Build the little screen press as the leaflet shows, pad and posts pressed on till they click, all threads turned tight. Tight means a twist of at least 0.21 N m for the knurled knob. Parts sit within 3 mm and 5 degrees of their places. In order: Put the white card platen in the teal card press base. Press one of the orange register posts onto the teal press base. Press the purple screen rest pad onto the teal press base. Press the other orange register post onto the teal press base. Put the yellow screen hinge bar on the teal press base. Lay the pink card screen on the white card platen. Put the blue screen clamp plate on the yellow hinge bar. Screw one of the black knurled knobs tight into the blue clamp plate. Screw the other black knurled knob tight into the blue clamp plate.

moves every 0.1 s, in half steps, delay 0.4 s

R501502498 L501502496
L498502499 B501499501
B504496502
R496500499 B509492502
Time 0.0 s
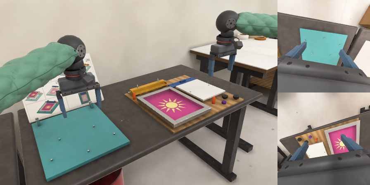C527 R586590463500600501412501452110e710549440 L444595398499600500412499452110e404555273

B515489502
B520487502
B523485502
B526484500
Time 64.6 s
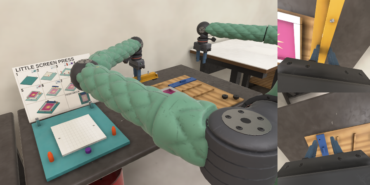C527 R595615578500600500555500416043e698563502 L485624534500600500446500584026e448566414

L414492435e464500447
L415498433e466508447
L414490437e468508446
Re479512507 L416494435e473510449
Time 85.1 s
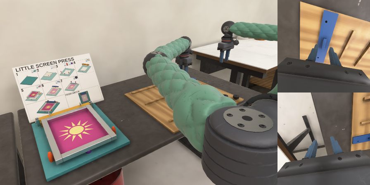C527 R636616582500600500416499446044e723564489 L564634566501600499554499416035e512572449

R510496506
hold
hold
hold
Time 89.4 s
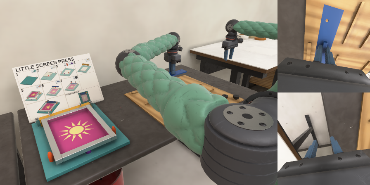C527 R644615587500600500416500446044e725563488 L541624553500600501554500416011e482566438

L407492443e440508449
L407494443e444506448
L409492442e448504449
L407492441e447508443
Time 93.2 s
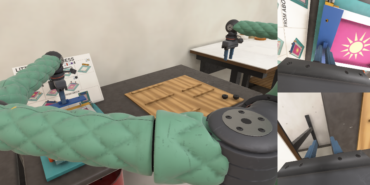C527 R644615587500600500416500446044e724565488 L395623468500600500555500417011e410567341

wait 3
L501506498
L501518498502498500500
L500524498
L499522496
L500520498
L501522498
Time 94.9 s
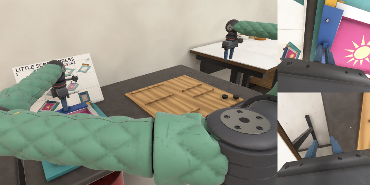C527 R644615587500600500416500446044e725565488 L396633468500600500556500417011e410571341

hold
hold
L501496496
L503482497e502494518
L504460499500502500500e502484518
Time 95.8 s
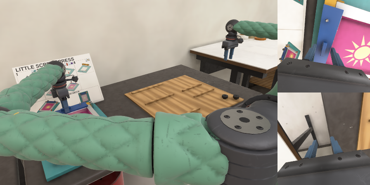C527 R644615587500600500416500446044e725564488 L396633468500600500556500417047e410571341

L606496519500510500500
L606498519500510498500e509504545
L603498517500510498500e510502547
L605496517500510500500e510504549
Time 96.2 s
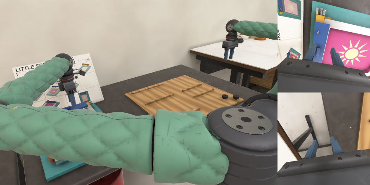C527 R644615587500600500416500446044e725564488 L408626470500600500552500414047e410567343

Re484502510 L603498517500508500500e513504550
L606498519501508498500e514504554
L603498517500510498500e517504560
L606496519500510500500e517504560
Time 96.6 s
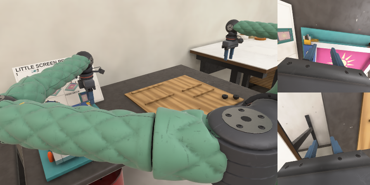C527 R644615587500600500416500446044e724564488 L431626474500600500545500411047e411567349

Re484510510 L606498519500510500500e520506565
L603496517500508498500e522504564
L605498517500508498500e525510568
L606496519502510500500e528506569
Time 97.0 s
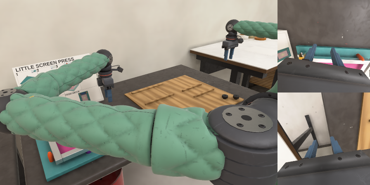C527 R644615587500600500416500446044e725563488 L454626478500600500539500408047e414567358

L603498517502510500500e533504574
L603498517500510500500e535506576
L606498519500510500500e541510580
Re484502510 L603496517500508498500e542504576
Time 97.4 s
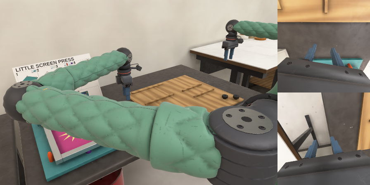C527 R644615587500600500416500446044e725564488 L477626482500600500533500406047e418567370

L605498517500508498500e547508579
Re484510510 L603496517502508500500e548508577
L603496517502510500500e552506576
L605498517500510500500e559506580
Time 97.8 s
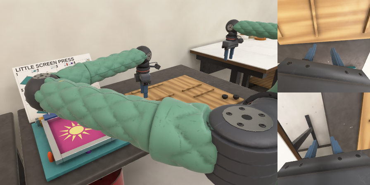C527 R644615587500600500416500446044e725563488 L500626486500600500526500403047e425567384

L608496518500510500500e561506578
L606496519502510500500e567508578
L601498518501508498500e565508570
L603498517500508498500
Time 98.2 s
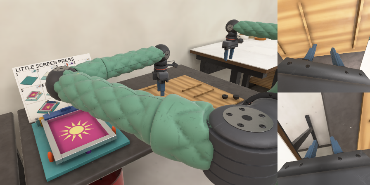C527 R644615587500600500416500446044e724564488 L523626490500600500519500402047e435567399

L605496517500510500500
L603494517502510500500
L603498517502510500500e583506566
L603498517500508500500e584506563
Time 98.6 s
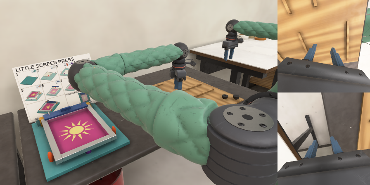C527 R644615587500600500416500446044e724564488 L546626494500600500512500401047e448566414

L605496517500508500500e589506560
L603498517502510500500e590508556
L604496519502510500500
L606494519501510498500
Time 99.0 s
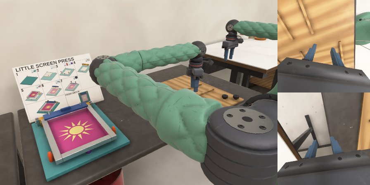C527 R644615587500600500416500446044e724564488 L569626498500600500505500400047e464567427

L599504516500508498500
L592522514500508500500e593518541
L571536511502508500500
L536540503
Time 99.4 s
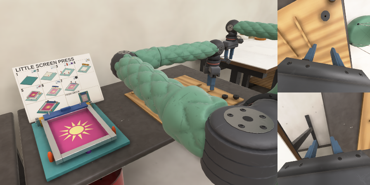C527 R644615587500600500416500446044e724565488 L592626502500600500498500400047e483567439

L512536499
hold
hold
hold
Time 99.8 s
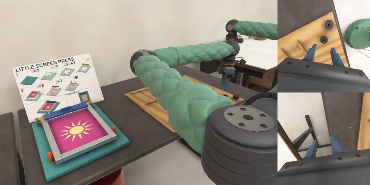C527 R644615587500600500416500446044e724564488 L612630505500600500492500400047e500569446

hold
hold
hold
L497496497
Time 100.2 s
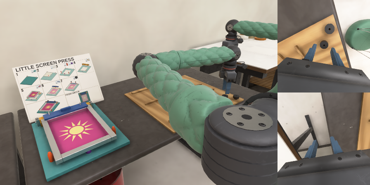C527 R644615587500600500416500446044e724564488 L613635505500600500492500400047e501572446

hold
hold
hold
L499512496
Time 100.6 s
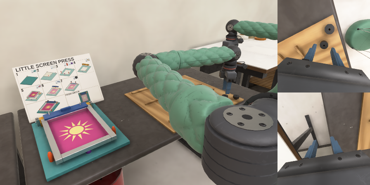C527 R644615587500600500416500446044e724564488 L613635505500600500491500400047e501572446

L499528496500500502500
L499534496
L501532498
L500526498500500500500
L500518498
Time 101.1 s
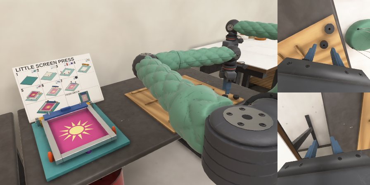C527 R644615587500600500416500446044e724564488 L613636505500600500492500400047e501573446

L499508496
hold
hold
L500496498
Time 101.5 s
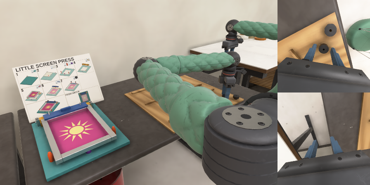C527 R644615587500600500416500446044e724564488 L613644505500600500492500400047e502577446

L500496498500500500460
L500496498500500500460
L500496498500500500460
hold
L500496498500500500469
hold
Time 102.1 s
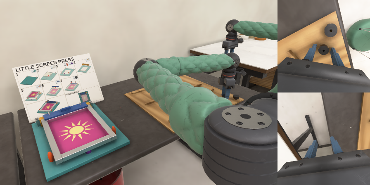C527 R644615587500600500416500446044e724564488 L613645505500600500492500400047e502578446

L499494496
L499472496e509490504
L497446497500498500500e505472503
L486420495500490500500
L471408491500484500500
L441424486500480500500
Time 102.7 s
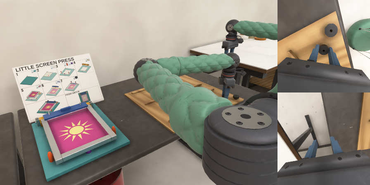C527 R644615587500600500416500446044e724564488 L613645505500600500492500400030e502578446

L415450480500478500500
L397474476500480500500e421494464
L395488475500482500500e420498460
Re486506510 L397494474500482500500e423502457
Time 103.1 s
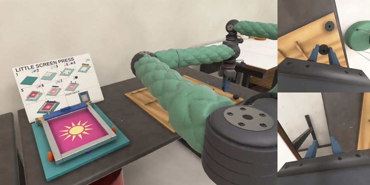C527 R644615587500600500416500446044e724564488 L610630504500600500498500400030e498569445

L397494474498484500500e424504453
Re486508510 L395496475498484500500e425510449
L393492475500482500500e430506450
L397492474500482500500e434504449
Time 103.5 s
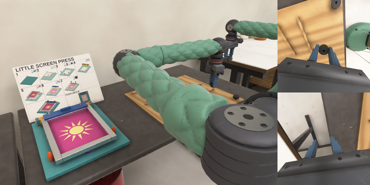C527 R644615587500600500416500446044e724563488 L590624501500600500513500401030e480566437

Re484510510 L397498474500484500500e437510448
L395494475500484502500e438506443
L395496475499482502500e442506442
L395490475500482500500e441500437
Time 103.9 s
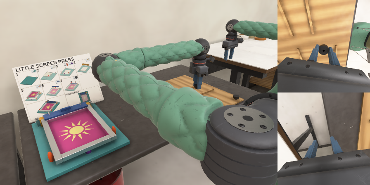C527 R644614587500600500416500446044e724563488 L567623496500600500526500403030e461565425

L395494475500484500500e448506439
L393492475500484500500e449506436
L395496475500482500500e453508437
Re484506510 L395494475500482500500e455504435
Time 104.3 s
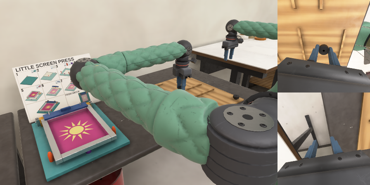C527 R644615587500600500416500446044e724564488 L544622492499600500538500407030e446565412

L394496473500482500500e459502434
Re484510510 L395494475500482500500
L397492476500484500500
L395494475500484502500
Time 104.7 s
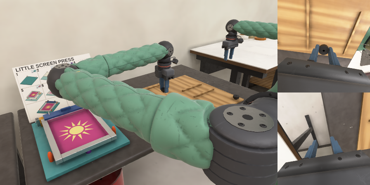C527 R644615587500600500416500446044e725563488 L521622487500600500549500413030e433565396

L394498473499482502500
L393494475500482500500
L397494476500484500500
L397494476500484500500e481504449
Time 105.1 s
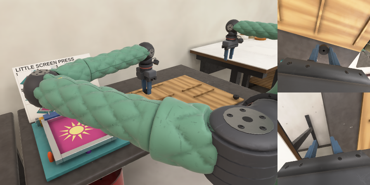C527 R644615587500600500416500446044e724564488 L498621483500600500560500420030e423564380

Re484502510 L395494475500482500500e483500451
L397494474500482502500e487500458
L397496474500484502500e490506459
Re484502510 L397492476500484500500e491500463
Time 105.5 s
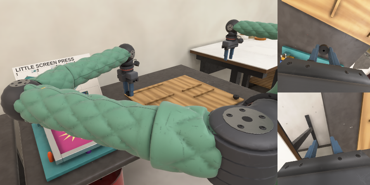C527 R644615587500600500416500446044e724564488 L475621478500600500570500429030e416566366

L395494475500482500500
L397494474500482500500
L394498473500482502500
L395494477500484502500e497500478
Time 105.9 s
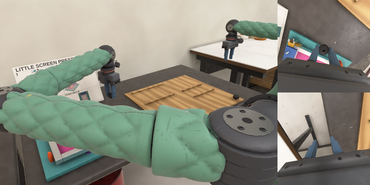C527 R644615587500600500416500446044e724565488 L453620474500600500579500438030e412565353

L393494475500484500500
L395494475500484500500
L394494473500482502500
L397496474500482502500e499504496
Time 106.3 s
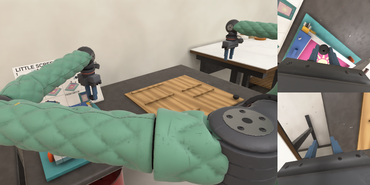C527 R644615587500600500416500446044e725564488 L430620469500600500586500449030e410566344

L395494475500482502500e500496502
L397496474500484502500
L401500475500484500500
L423508482500488500500
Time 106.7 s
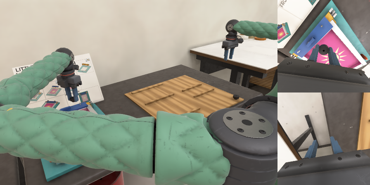C527 R644615587500600500416500446044e724565488 L407619465500600500592500461030e409566337

L449520486500492502500
L475514492
hold
hold
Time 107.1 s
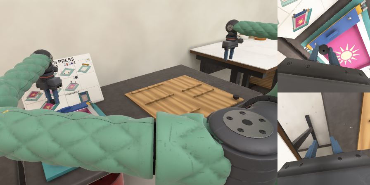C527 R644615587500600500416500446044e724565488 L384619460500600500596500473030e409565335

hold
hold
hold
L502498500
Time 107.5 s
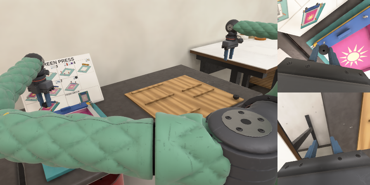C527 R644615587500600500416500446044e725565488 L377622459500600500597500476030e409567335

hold
L502498500
hold
hold
hold
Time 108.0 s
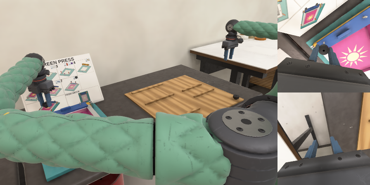C527 R644615587500600500416500446044e724565488 L377622459499600500597500476030e409567335

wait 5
L501514498
L501532498
L500534498e502512518
L500524500
L500514498
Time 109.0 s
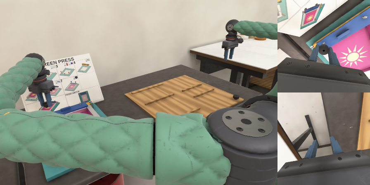C527 R644615587500600500416500446044e724565488 L378622459499600500597500476030e409567335

L501514498
L501512498
L501514498
hold
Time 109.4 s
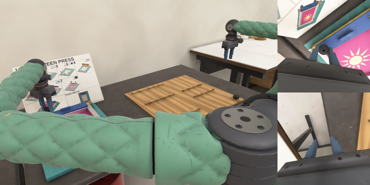C527 R644615587500600500416500446044e724564488 L378629459500600500597500476030e409568336

hold
L500500498500544500500
L500500498500588500500e502506518
L500500498500606500500
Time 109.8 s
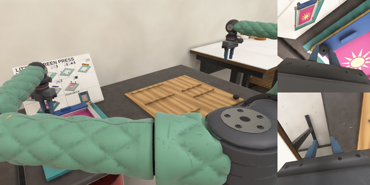C527 R644615587500600500416500446044e725564488 L378632459500600500597500476030e409570336

L500500498500608500500e502502516
L500500498500608500500
L500500498500606500500
L501500498502606500500e501504518
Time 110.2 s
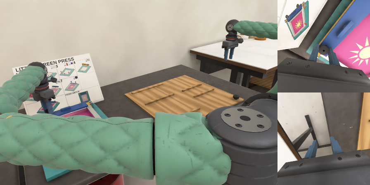C527 R644615587500600500416500446044e724564488 L378632459499600500579500438030e409570336

L501500498502610500500
L501500498500608500500
L502500500500610500500e502504518
L502500500500608500500
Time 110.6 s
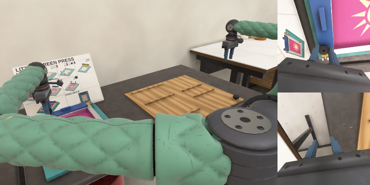C527 R644615587500600500416500446044e724564488 L378632459500600500510500401030e409571335

L502500500500608500500
L501500498502608500500e501502518
L501500498502608500500
L501500498500606500500
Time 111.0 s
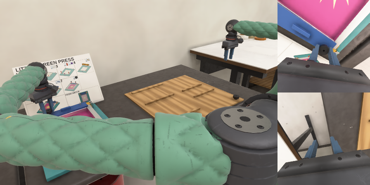C527 R644615587500600500416500446044e724564488 L378632459500600500435500424030e409570335

L501500498500608500500e502506518
L502500500500608500500
L501500498500610500500
L501500498500608500500e502504518
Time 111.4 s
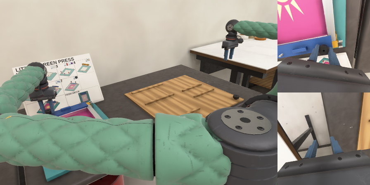C527 R644615587500600500416500446044e724564488 L378632459500600501400500494030e409570335

L501500498500608500500
L501500498500608500500
L501500498500608500500e502504518
L501500498500608500500
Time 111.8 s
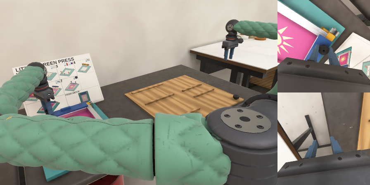C527 R644615587500600500416500446044e724564488 L378632459501600500427500568030e409571336

L501500498500606500500
L501500498500606500500e502506518
L501500498502608500500
Re485502508 L501500498502610500500e502502518
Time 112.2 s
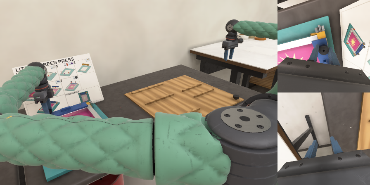C527 R644615587500600500416500446044e724564488 L378632459501600500499500600030e409570336

L501500498500600500500
L501500498500560500500
L501500498500522500500
L501500498500504500500
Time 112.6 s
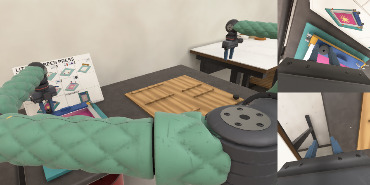C527 R644615587500600500416500446044e724563488 L378632459500600500572500569030e409571336

hold
hold
L501500498500498500512
hold
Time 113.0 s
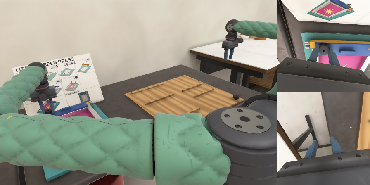C527 R644615587500600500416500446044e724564488 L378632459500600499592500538030e409571336

hold
L500498498
L500496498500492500500
L500496498500456500500
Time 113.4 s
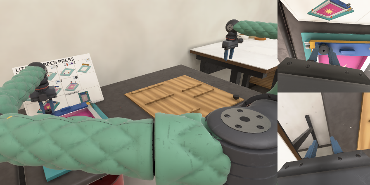C527 R644615587500600500416500446044e724564488 L378632459500600499592500538040e409571336

L500496498500414500500e502498518
L501498498500396500500
L501496498500392500500
L501498498500394500500e502508518
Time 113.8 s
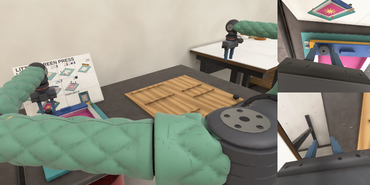C527 R644615587500600500416500446044e725564488 L378632459500600499590500544042e409571336

L500496498500394500500
L500496498500392500500e502502518
Re484508510 L501498498500394500500
L502496500500392500500e502504518
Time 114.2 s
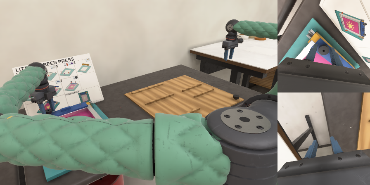C527 R644615587500600500416500446044e725564488 L378632459500600499534501594042e409571336

L500498498500394500500
L500496498500390500500e502498516
L501500498500392500500
L500494500500390500500
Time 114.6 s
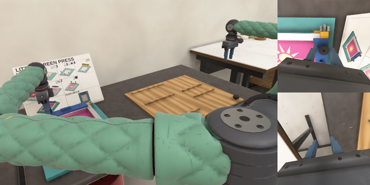C527 R644615587500600500416500446044e725564488 L378632459501600500456501590042e409571336

L500496498500392500500e502500516
L501498498500390500500
L501496498500392500500
L500498498500394500500e502506518
